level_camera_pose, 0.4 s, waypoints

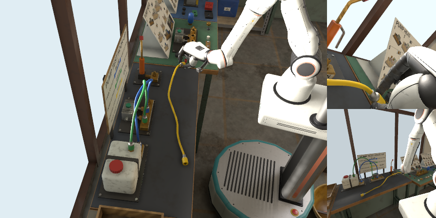R 148 1025 1339, -28 89 36, -57 -45 69, 5, tips 21 48 176, 23 86 178, 10 64 89, -14 61 80, -31 59 72. Camera 1115, 3 72 70, 100 -4 0
R537756585472589536443455569005t500500500i500500500m500500500r500500500l500500500

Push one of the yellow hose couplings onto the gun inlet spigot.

R533755582458587527461456581000t505526491i504472489l501500500
